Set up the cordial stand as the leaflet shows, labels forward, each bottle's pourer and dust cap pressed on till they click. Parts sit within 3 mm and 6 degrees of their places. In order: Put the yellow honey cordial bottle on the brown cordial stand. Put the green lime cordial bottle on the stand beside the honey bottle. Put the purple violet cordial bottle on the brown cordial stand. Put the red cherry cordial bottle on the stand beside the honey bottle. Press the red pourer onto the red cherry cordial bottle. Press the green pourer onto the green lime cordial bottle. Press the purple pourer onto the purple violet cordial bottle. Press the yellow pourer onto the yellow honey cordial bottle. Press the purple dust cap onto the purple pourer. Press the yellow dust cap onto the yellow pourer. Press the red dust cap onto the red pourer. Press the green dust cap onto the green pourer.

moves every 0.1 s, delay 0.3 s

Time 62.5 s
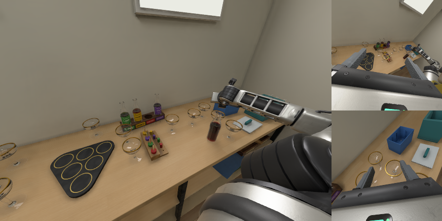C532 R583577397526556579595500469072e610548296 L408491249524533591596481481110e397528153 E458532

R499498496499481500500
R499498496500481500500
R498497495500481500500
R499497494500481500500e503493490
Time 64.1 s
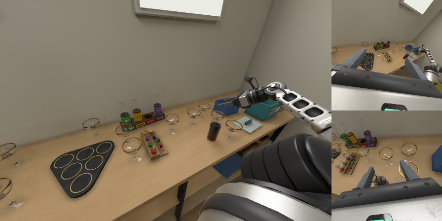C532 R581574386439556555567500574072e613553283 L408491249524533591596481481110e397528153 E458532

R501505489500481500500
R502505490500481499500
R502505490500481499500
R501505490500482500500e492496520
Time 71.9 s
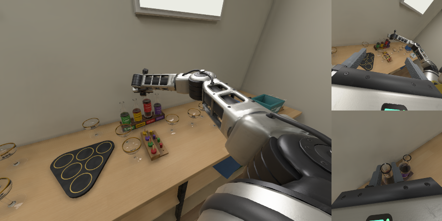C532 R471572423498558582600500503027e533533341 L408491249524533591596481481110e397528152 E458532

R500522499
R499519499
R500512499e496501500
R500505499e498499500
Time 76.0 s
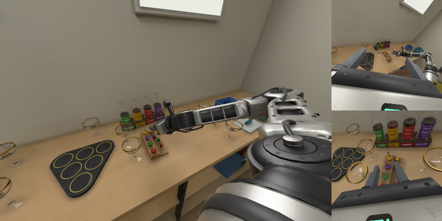C532 R488593361440558554567500574041e590541324 L408490249524533591596481481110e397528153 E458532

hold
Re501509497
hold
Re502511496
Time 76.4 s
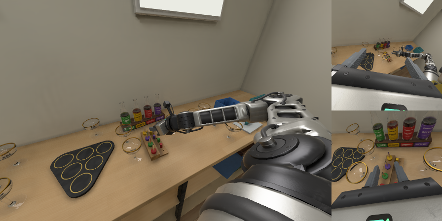C532 R488594361440559554567500574041e591545323 L408491249524533591596481481110e397528152 E458532

Re503513495
Re502513495
Re501516494
Re501520492
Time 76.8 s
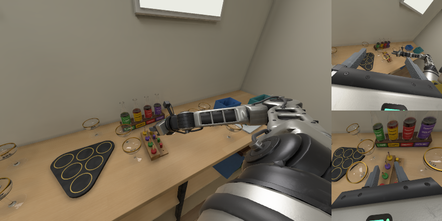C532 R488594361440558554567500575041e591549322 L408491249524533591596481481110e397528152 E458532

Re500523491
Re499526489
Re497530487
Re495531486
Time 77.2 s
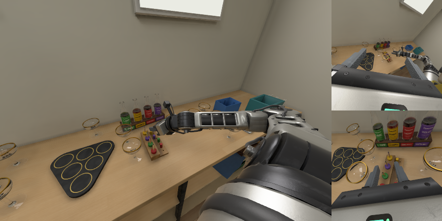C532 R488594361440559554567500575041e592556319 L408491249524533591596481481110e397528152 E458532

Re493534484
Re490535482
R500502498500499500500e489533481
R504514484500493500500e505516478
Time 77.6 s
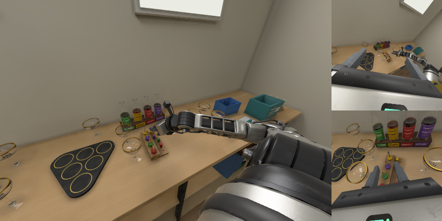C532 R488594361440559554567500575041e591568314 L408491249524533591596481481110e397528153 E458532

R508527469500486500500e523496476
R509531466500485500500e526486479
R507528471500486500500
R504523479500489500500
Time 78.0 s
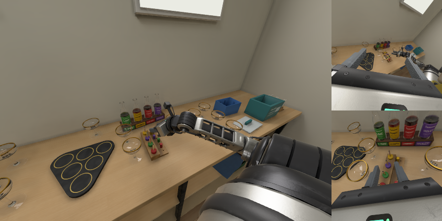C532 R488595360438559553565500576041e589579305 L408491249524533591596481481110e397528153 E458532

R503517485500492500500
R501509492500495500500
R501504497
hold
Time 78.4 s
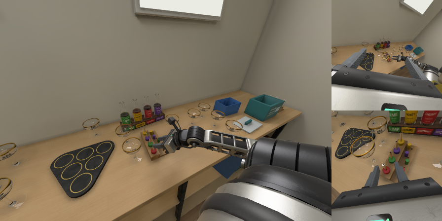C532 R491609346428559537546500589041e598574299 L408491249524533591596481481110e397528153 E458532

R500500500
hold
hold
hold
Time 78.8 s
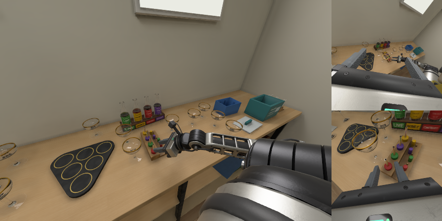C532 R492611343427559534542500591041e599572299 L408491249524533591596481481110e397528152 E458532

R494509503
R489517505
R487518505
R489517504
R491515504
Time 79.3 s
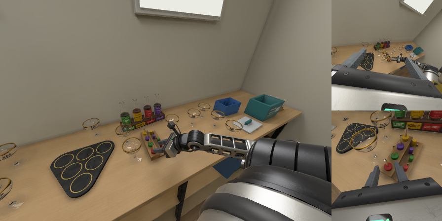C532 R490614344427559534542500591041e598573299 L408491249524533591596481481110e397528153 E458532

R493512503
R496507502
hold
hold
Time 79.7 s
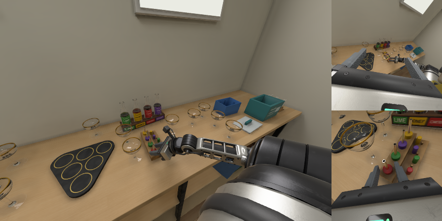C532 R486621346427559534542500591041e593580299 L408491249524533591596481481110e397528153 E458532

R500499500500500500460
hold
R500500500
hold
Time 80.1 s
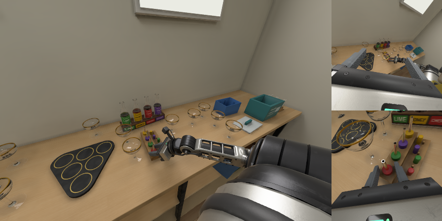C532 R485622347427559534542500591041e591582299 L408491249524533591596481481110e397528153 E458532

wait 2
R500488499
R501476501
R505471512500502499500e506482515
R510471524500504500500e506477518
R512470536499505500500
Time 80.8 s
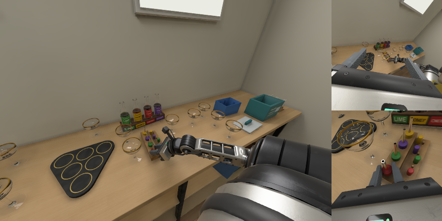C532 R485621346427559534542500591027e592581300 L408491249524533591596481481110e397528152 E458532

R511470543500506500500
R506468546500507500500
R500468547500508500500
R493468546501510500500
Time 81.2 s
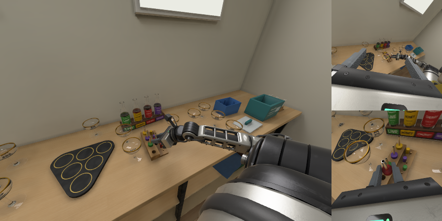C532 R489607356429559538547500588027e594572307 L408491249524533591596481481110e397528153 E458532

R487469545501511500500
R483469544500513500500
R480469543500514500500
R480469543500515500500
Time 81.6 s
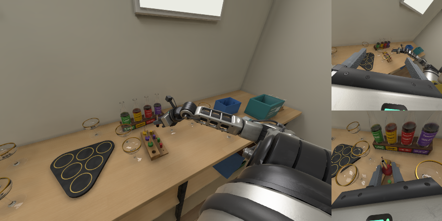C532 R489593376434559546557500582027e588568316 L408491249524533591596481481110e397528153 E458532

R482469543501514500500
R487471539501512500500
R491476533501509500500
R494482526501506500500
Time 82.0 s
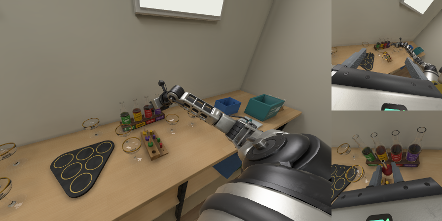C532 R481580395444560558572500569027e569572326 L408491249524533591596481482110e397528153 E458532

R496487519500504500500
R498493511
hold
R500500500
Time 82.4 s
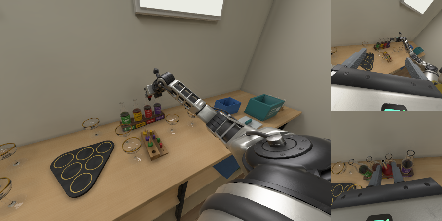C532 R477570408452559565581500559027e554569333 L408491249524533591596481481110e397528153 E458532

hold
hold
hold
hold
hold
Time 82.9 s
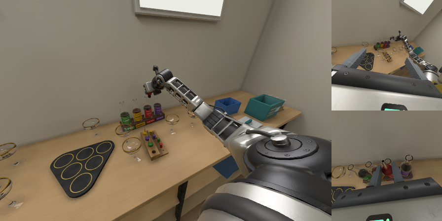C532 R477568412454559566582500557027e551567334 L408491249524533591596481481110e397528153 E458532

hold
R500501500
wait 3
R493500509
R487501519
R484502523
R485503521
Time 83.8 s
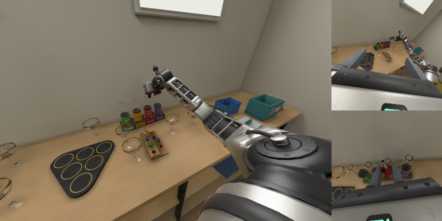C532 R477568412454559566582500557027e552567334 L408491249524533591596481481110e397528153 E458532

R490504514
R495507507
R499510503
R500512501
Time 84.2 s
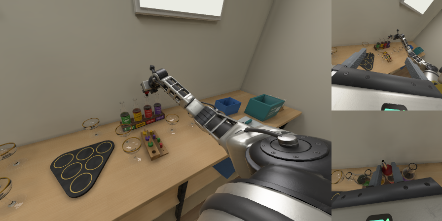C532 R471569421454560566582500557027e542564336 L408491249524533591596481481110e397528153 E458532

R500517500
R500520500
R500519500
R500517500500500500500
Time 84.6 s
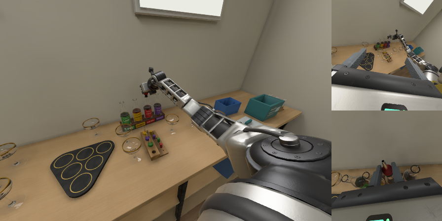C532 R469573423454559566582500557027e540564336 L408491249524533591596481481110e397528153 E458532

R500518500
R500517500
R500511500
R500505500
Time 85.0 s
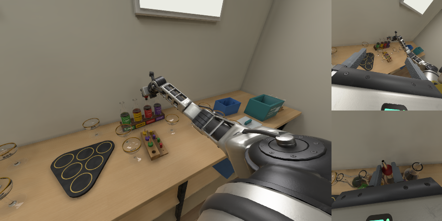C532 R469577423453557568582500557027e541567336 L408491249524533591596481481110e397528153 E458532

R500499500
R500495500
R499494500
hold
